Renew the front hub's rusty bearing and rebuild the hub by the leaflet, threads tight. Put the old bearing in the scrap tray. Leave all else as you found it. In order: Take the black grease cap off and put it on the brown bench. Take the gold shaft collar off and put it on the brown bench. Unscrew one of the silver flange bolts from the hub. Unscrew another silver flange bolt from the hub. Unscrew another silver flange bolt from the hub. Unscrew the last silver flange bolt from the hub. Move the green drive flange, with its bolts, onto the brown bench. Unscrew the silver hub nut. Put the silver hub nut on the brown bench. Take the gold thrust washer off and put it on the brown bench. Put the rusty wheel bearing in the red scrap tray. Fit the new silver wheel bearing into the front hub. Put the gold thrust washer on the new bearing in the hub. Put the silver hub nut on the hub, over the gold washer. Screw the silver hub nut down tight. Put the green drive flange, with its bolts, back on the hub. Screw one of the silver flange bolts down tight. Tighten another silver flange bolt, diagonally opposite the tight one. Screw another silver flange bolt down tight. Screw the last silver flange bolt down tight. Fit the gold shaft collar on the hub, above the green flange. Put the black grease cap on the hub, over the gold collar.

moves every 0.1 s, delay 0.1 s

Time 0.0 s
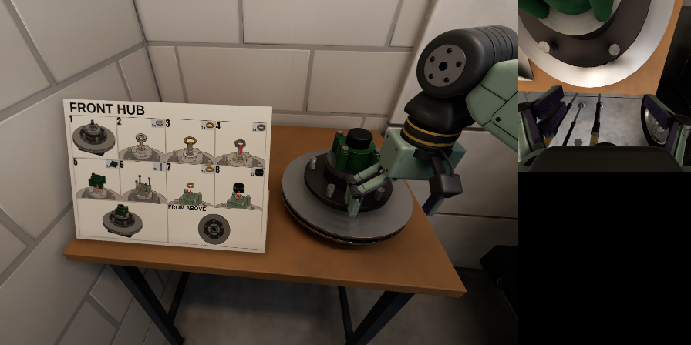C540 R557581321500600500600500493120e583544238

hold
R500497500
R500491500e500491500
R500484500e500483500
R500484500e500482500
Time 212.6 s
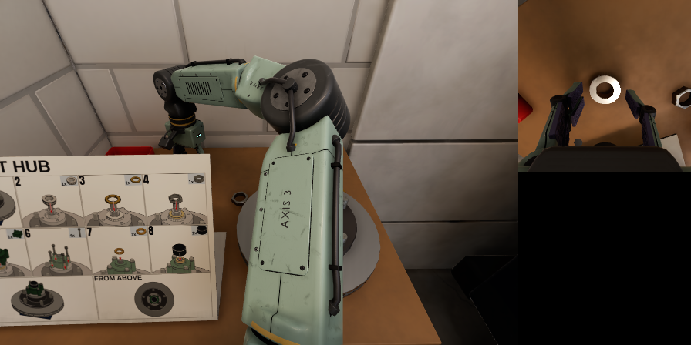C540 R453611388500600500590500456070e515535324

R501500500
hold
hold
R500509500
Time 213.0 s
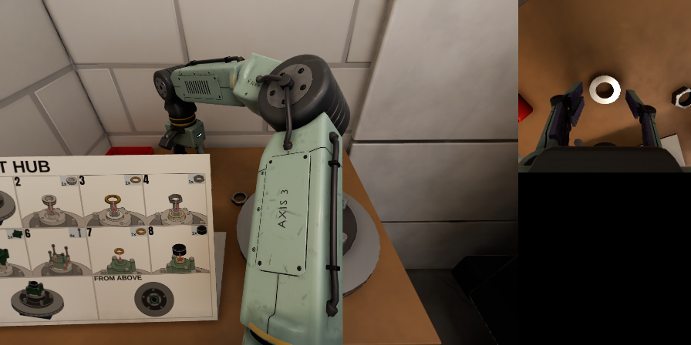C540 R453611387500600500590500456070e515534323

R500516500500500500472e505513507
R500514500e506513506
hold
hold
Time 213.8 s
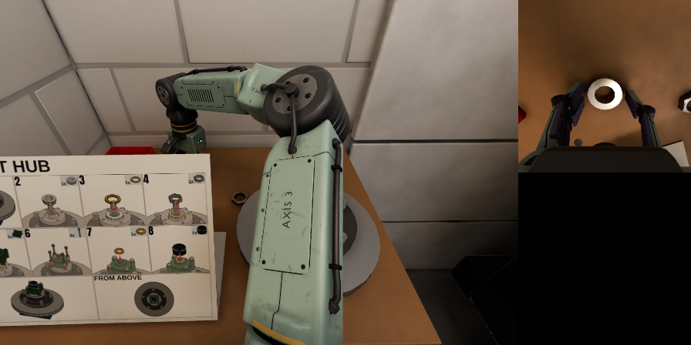C540 R453615387500600500590500456066e517538325

hold
hold
hold
hold
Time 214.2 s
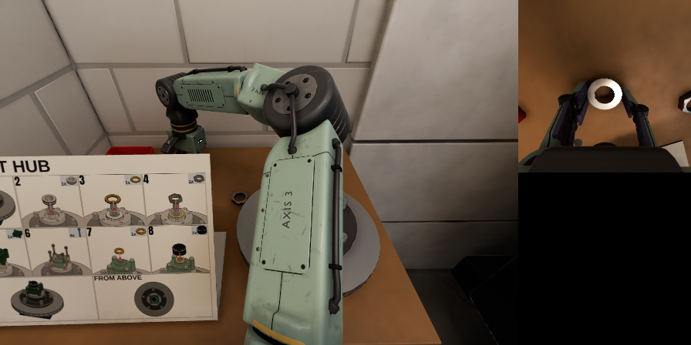C540 R453615387500600500590500456056e517538325

hold
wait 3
R499500500
hold
hold
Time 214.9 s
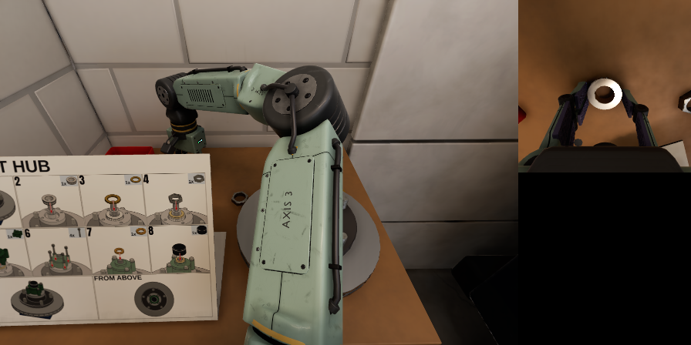C540 R453615387500600500590500456056e517538325

hold
R500492500e503502501
R500482499e506503501
R504471497e511502499
R509465494e516502497
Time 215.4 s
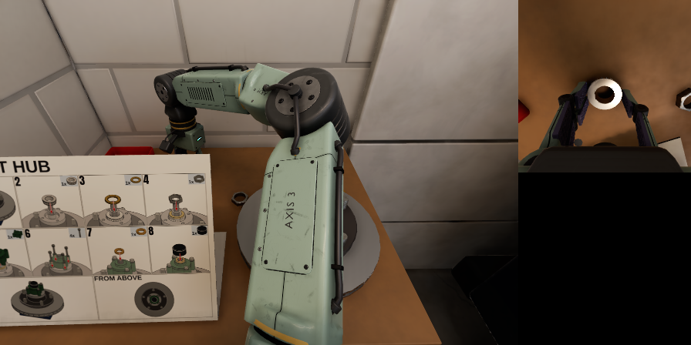C540 R453612387500600500590500456056e518539325

R517460487e525502495
R524458481e532504492
R531459477e536507491
R534461474e537511491
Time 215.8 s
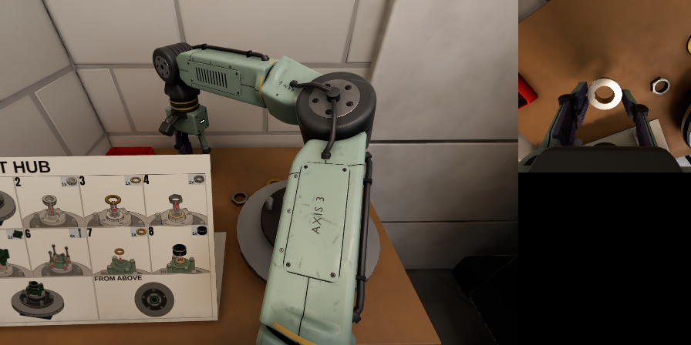C540 R459597382500600501590501456056e528539323

R535466473e535508488
R538467471
R538470470
R538471470
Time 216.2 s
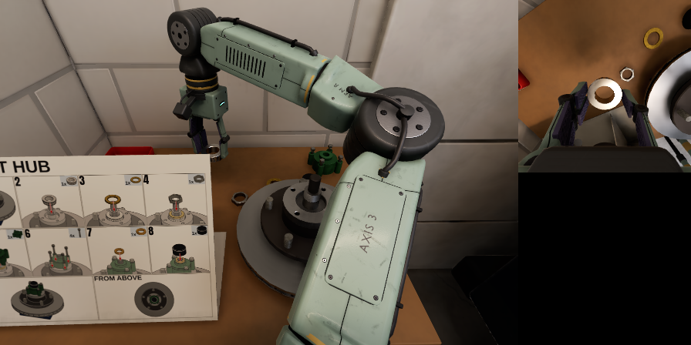C540 R474581371500600501590501456056e544541316

R539473469e530489469
R541475468e530490467
R541476468e529493466
R541477468e528497466
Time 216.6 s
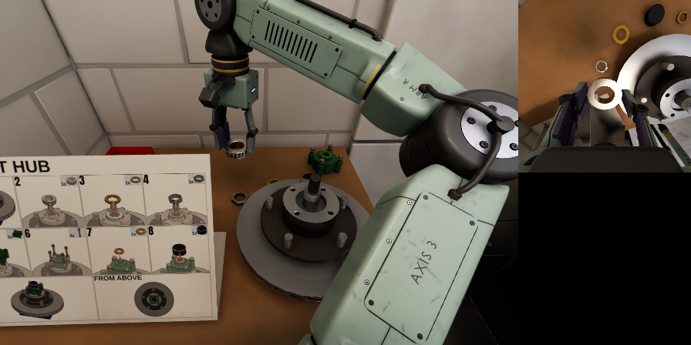C540 R490570358500600501590501456056e557537303

R541480468e526499466
R543481466e525496459
R542484466e523497458
R542487467e522502460
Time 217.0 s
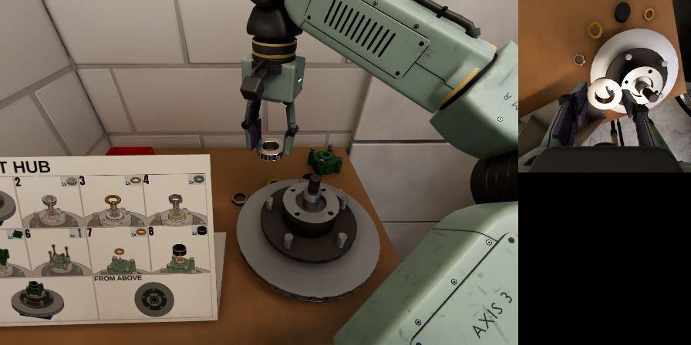C540 R508561344500600501590501456056e569537288

R536495472e519508468
R528502479e515511476
R516510488e511511486
R507514495e507509493
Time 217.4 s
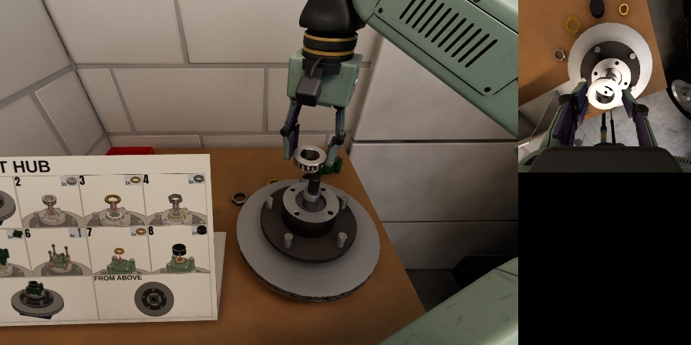C540 R523558333500600501590501456056e577539273

R502511498
hold
hold
hold
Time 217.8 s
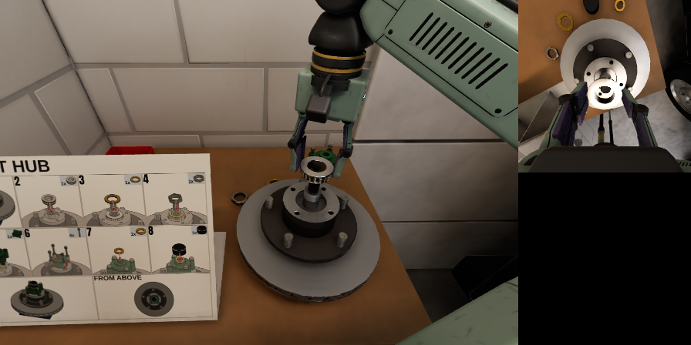C540 R525562331500600500590500456056e579542271

hold
R500512500500493500500e502499493
R502524500500486500500e505504491
R502523499500484500500e507511496
R501515500500484500500e505508497
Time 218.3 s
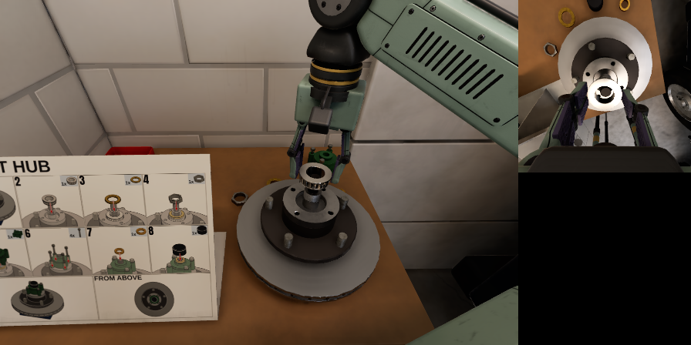C540 R525567331500600500594500465056e580542269

R500508500500483500500e501499495
R500505500500483500500e501501498
R500505500500484500500e502506502
R500507500500484500500e502504500
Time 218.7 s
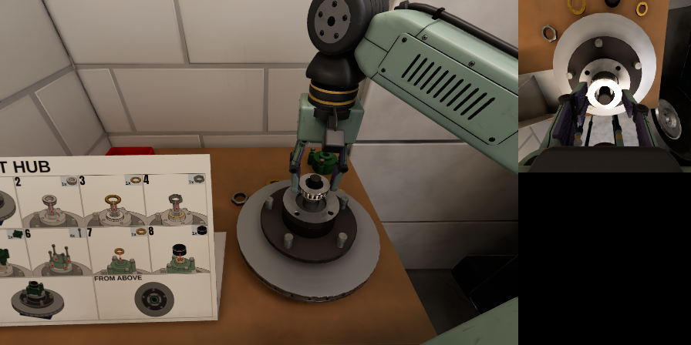C540 R525572331500600500599500489056e581545268

R500511500500483500500e501500495
R500513500500483500500e503504497
R500511500500484500500e503508501
R500508500500484500500e502505500
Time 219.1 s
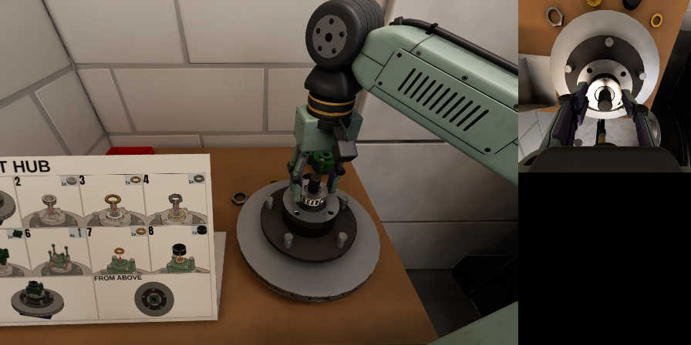C540 R525577331500600500599500513056e582546268

R500506500500484500500e500498496
R500505500500484500500e501500498
R500505500500483500500e502506502
R500506500500484500500
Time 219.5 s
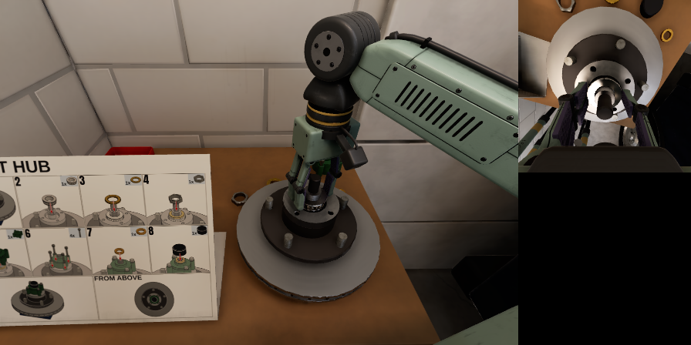C540 R526580331500600500593500536056e583547267

R500504500500491500500
R500501500500497500500
hold
hold
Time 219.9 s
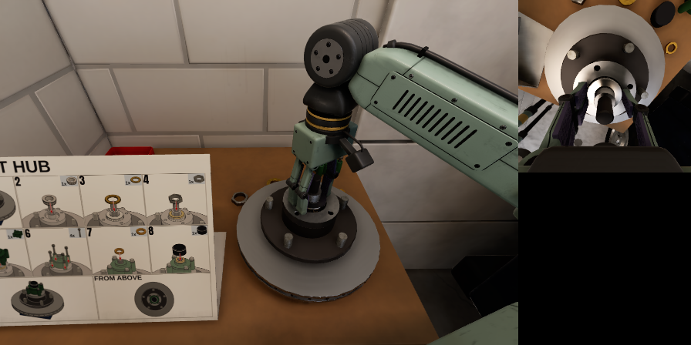C540 R526581331500600500587500550056e584550268

R500501500500500500512
hold
hold
hold
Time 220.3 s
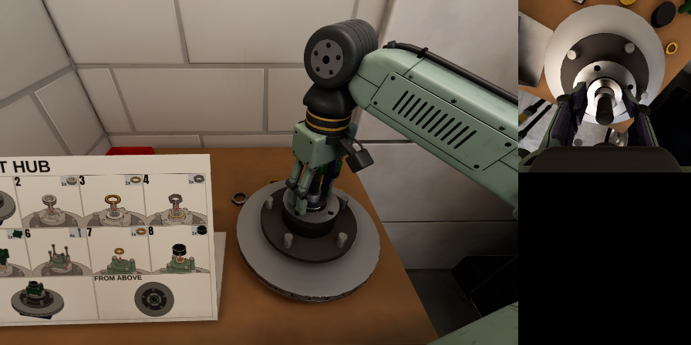C540 R526582331500600500587500550062e584550268

hold
hold
R499492500
R500479500
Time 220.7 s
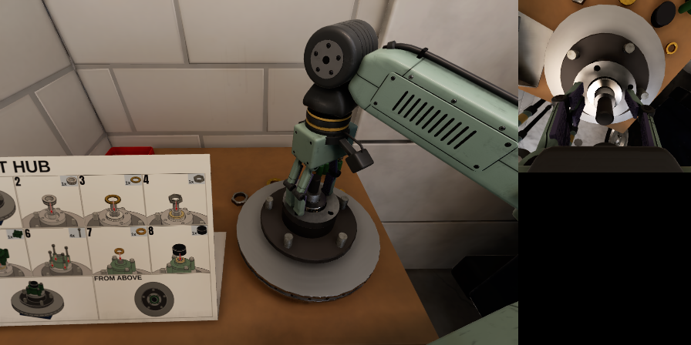C540 R526581331500600500587500550068e584550268

R500467500
R500461500e491480502
R498464506500498500495e489480507
R496475515500494500500e489487515
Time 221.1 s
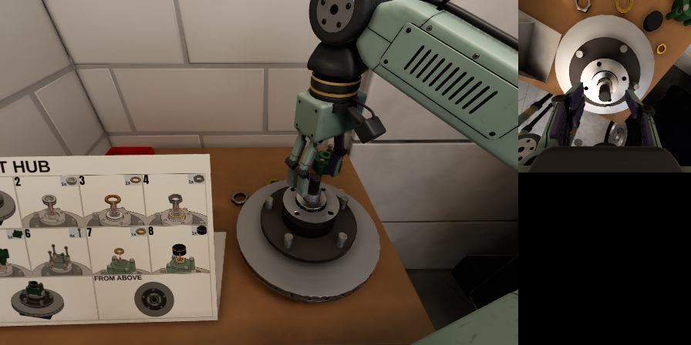C540 R525568331500600500587500550068e581545269

R493487527500490500500e488495527
R490496538500485500500e485499537
R488502545500482500500e482502541
R488507546500480499500
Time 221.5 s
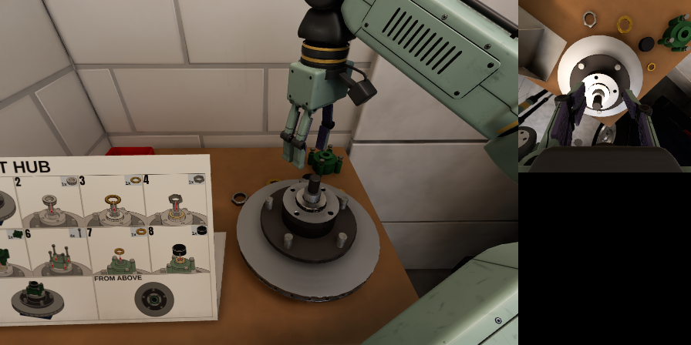C540 R522563344499600499577501564063e576542280

R488511543501480499500
R489514539501480500500e484502526
R491517536501480500500e486498518
R492520534502480500500e488504519
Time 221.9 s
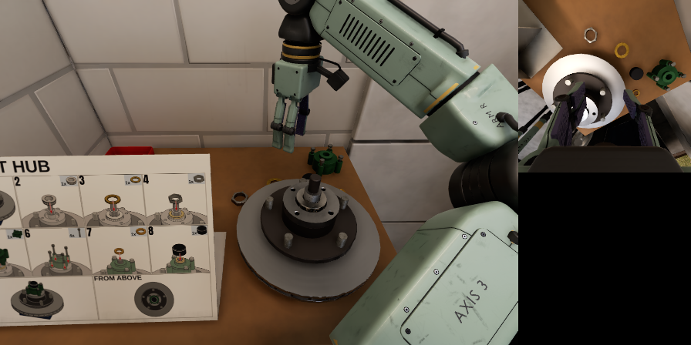C540 R517567361500600499555501583063e568543295

R492524530502480500500e491513520
R493528526501481500500e493518519
R494531523501481500500e495520517
R495534520501480500500e497518513
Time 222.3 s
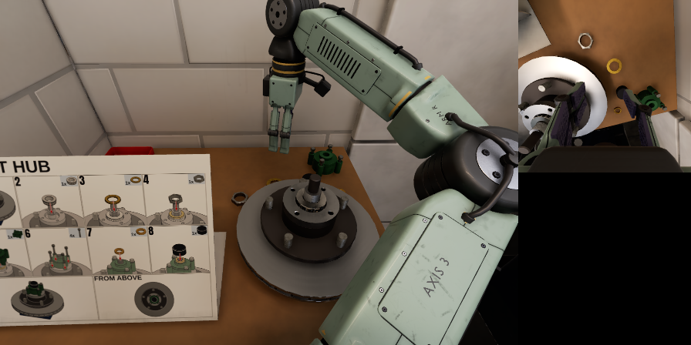C540 R514577373500600499529501596063e563547303

R496538516501480500500e499510506
R497542513501480500500e501511504
R498544509501481500500e504519504
R498549506500480500500e506526504
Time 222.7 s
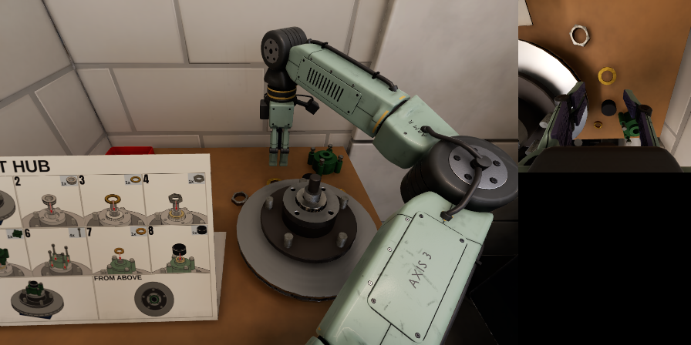C540 R513593380500600500501500600063e563553307

R499548503500482500500e507525502
R499541501501485500500
R500529500501490500500
R500513500500495500500
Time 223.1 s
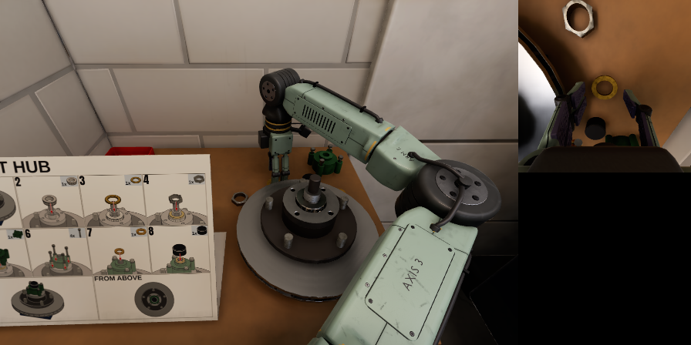C540 R512612381500600500476500597063e565564309

hold
R500499500
hold
hold
R500508500
